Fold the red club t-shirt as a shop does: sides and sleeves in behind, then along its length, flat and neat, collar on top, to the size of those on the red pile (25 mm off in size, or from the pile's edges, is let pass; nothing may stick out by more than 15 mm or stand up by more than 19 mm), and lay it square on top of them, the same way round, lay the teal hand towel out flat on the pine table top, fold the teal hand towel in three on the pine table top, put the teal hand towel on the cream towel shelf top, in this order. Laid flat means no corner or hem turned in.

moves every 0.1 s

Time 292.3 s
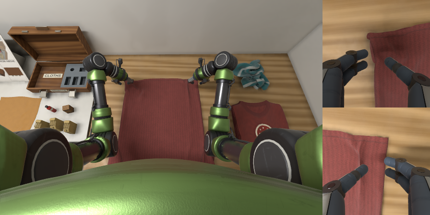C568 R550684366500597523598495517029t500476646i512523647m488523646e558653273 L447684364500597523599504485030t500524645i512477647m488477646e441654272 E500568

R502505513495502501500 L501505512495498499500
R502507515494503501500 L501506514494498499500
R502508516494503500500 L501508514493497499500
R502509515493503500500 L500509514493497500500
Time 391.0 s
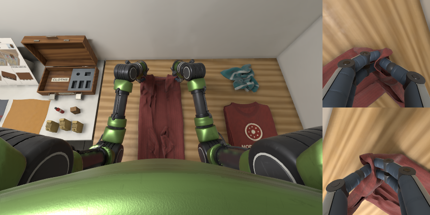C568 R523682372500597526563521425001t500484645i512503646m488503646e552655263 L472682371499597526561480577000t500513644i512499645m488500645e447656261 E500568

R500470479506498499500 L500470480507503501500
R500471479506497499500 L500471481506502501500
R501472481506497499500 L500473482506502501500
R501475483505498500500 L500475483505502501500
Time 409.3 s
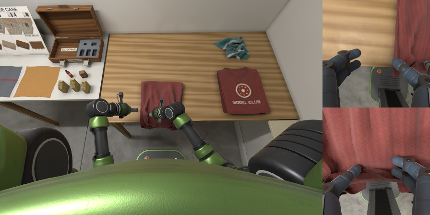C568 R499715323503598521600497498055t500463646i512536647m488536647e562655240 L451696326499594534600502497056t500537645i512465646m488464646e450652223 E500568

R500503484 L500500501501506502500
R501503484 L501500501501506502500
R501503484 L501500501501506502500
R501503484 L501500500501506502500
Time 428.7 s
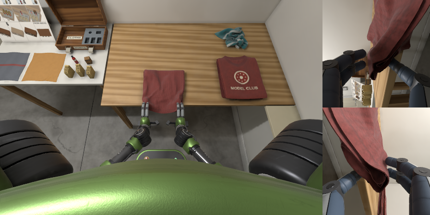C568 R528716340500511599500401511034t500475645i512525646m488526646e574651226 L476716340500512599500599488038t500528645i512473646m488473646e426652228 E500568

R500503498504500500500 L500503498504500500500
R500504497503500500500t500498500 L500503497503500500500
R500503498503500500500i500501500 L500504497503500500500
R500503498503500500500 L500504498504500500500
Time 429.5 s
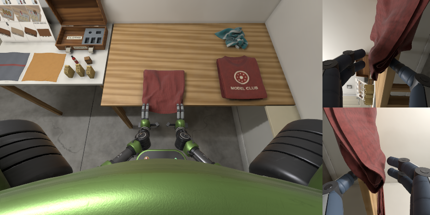C568 R528717339500504600500400504039t500471646i512527646m488528646e574651227 L476717338500503600500600497039t500529645i512472647m488473646e426652230 E500568

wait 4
R500499498t500491500i500509500m500508500 L500500498t500508500i500491500m500491500
R500499497t500483500i500517500m500517500 L500499497499500500500t500517500i500483500m500483500
R500499496499500500500t500476500i500524500m500524500 L500499496t500523500i500476500m500476500
R500500496t500474500i500527500m500527500 L500499496t500526500i500474500m500473500
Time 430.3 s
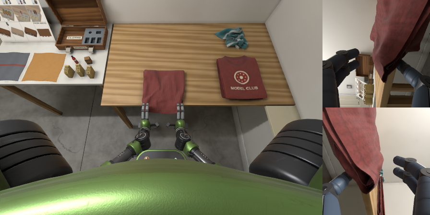C568 R528717338500504600500400504070t500456646i512542647m488543647e575651227 L476717338500504600500600496069t500544646i512457647m488458647e425652229 E500568

R500500496499500500500t500474500i500527500m500527500 L499501495499500500500t500526500i500475500m500472500
R500501496499500500500i500520500m500520500 L500501496t500517500i500482500
R500501496t500489499 L500502496499500500500t500511499i500488499
R500502496499500500500 L500501497499500500500
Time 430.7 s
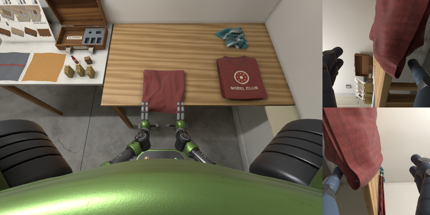C568 R528718337500505600500400505124t500430646i512570647m488571647e576651227 L476718337500505600500600495121t500569646i512431647m488430647e424652229 E500568

R500502497498500500500 L500502497498500500500m500499500
R500502497 L500501498
R500502498 L500502498
R500502498499500500500 L500502498499500500500
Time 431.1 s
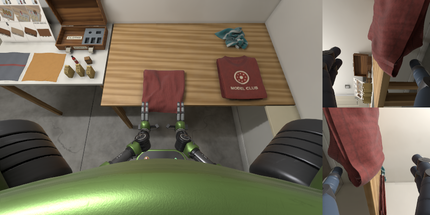C568 R528718336500507600500400507126t500428645i512571647m488571647e576651227 L476718336500507600500600493125t500572645i512429647m488429647e424652229 E500568

R500502498498500500500 L500502498498500500500
R500502498 L500502499
R500503498498500500500 L500502499498500500500
R500503499498500500500 L500503499498500500500
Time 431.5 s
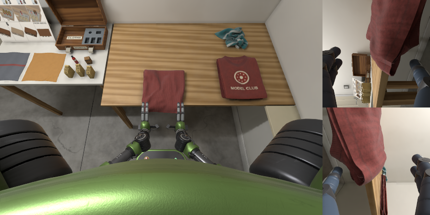C568 R528719335500509600500400509126t500428645i512571647m488571647e577651227 L476719335500509600500600491125t500572645i512429647m488429647e424652229 E500568

R500502500498500500500 L500502499498500500500
R500502500498500500500 L500503499498500500500
R500502500498500500500 L500502500498500500500
R500503500498500500500 L500503500498500500500
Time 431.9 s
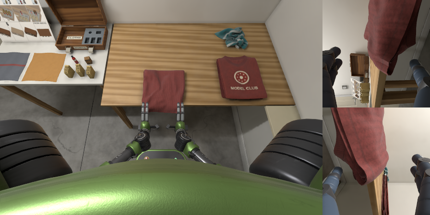C568 R528720335500512599500401512126t500428645i512571647m488571647e576651227 L476721335500512599500599488125t500572645i512429647m488429647e424652229 E500568

R500503500498500500500 L500502500498500500500
R500503500498500500500 L500503500498500500500
R500502501 L500502501
R500502502498500500500 L500502502498500500500
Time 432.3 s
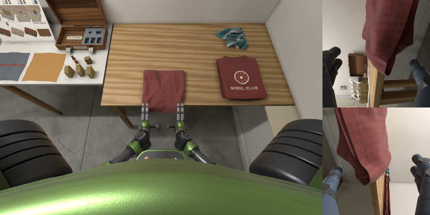C568 R528722335500514599500401514126t500428645i512571647m488571647e576651227 L476722335500514599500599486125t500572645i512429647m488429647e425652229 E500568

R500502502 L500502502
R500503502498500500500 L500502503498500500500
R500503503 L500503503
R500503504499500500500 L500503503
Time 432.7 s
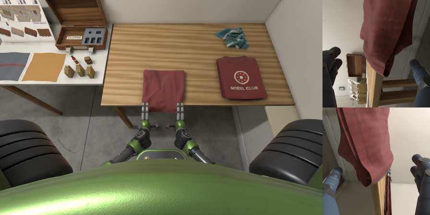C568 R528723336500516599500401516126t500428645i512571647m488571647e574651227 L476722336499516599500599484125t500572645i512429647m488429647e426652229 E500568

R500503504499500500500 L500504503499500500500
R500504504 L500504504
R500503502499500500500 L500504503499500500500
L500502501
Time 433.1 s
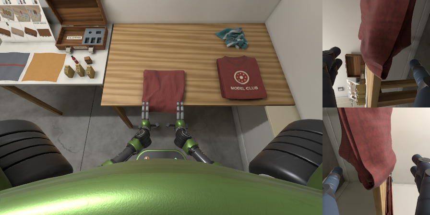C568 R528724338500517599500401517126t500428645i512571647m488571647e573652228 L476724338500517599500599483125t500572645i512429647m488429647e427653230 E500568

hold
hold
hold
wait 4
R500499504 L500500505
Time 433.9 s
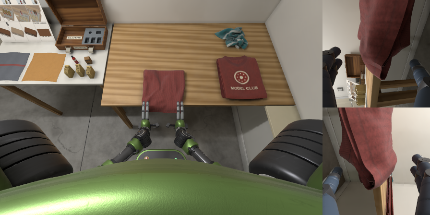C568 R528724338500517598500402517126t500428645i512571647m488571647e573652228 L476724338500517599500599483125t500572645i512429647m488429647e427653230 E500568

R500499509 L500499510499500500500
R499499513499500500500 L500499513
R500499513 L500499513
R499498512 L501499512
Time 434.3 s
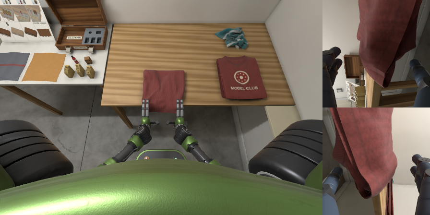C568 R528724342500518598500402518126t500428645i512571647m488571647e570653229 L476724342500518598500598482125t500572645i512429647m488429647e430653231 E500568

R500498511 L501498511499500500500
R500498510499500500500 L501497510
R500498509 L500497509
R500497508 L500497508
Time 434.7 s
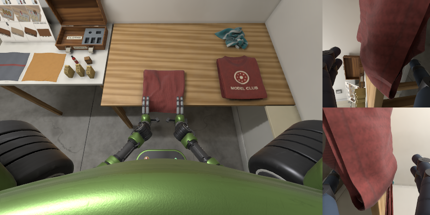C568 R528723346500519598500402519126t500428645i512571647m488571647e568653230 L476723346500519598500598481125t500572645i512429647m488429647e432654232 E500568

R499497507 L500497507
R500496506 L500495506
R500495505 L500494505
R500494504 L500492504
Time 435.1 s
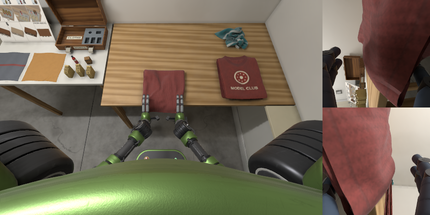C568 R528722348500519598500402519126t500428645i512571647m488571647e567654231 L476722348500519598500598481125t500572645i512429647m488429647e433654233 E500568

R500493503 L500491503
R500493502 L500491502
R500492500 L500491500
R500492498 L500492498
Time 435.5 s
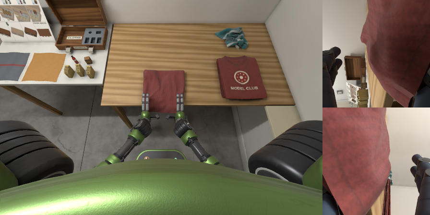C568 R528720349500519598500402519126t500428645i512571647m488571647e567653231 L476719349500519598500598481125t500572645i512429647m488429647e433654232 E500568

R500491497 L500492496
R500492496 L500493495
R500493495 L500494495
R500494494 L500496494
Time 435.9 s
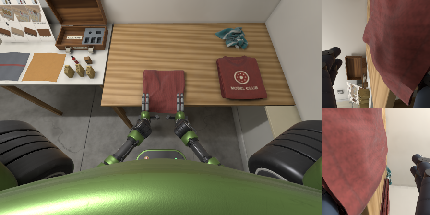C568 R528717347500519598500402519126t500428645i512571647m488571647e568653229 L476717347500519598500598481125t500572645i512429647m488429647e432654231 E500568

R500495493 L500496493
R500496492 L500496492
R500495492 L500496492
R500494493 L500496493
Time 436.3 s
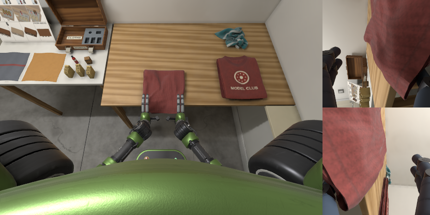C568 R528715345500519598500402519126t500428645i512571647m488571647e570652227 L476715345500519598500598481125t500572645i512429647m488429647e430653229 E500568

R500493494 L500495494
R500492495 L499493495
R500492495 L500491496
R500491496 L500490496
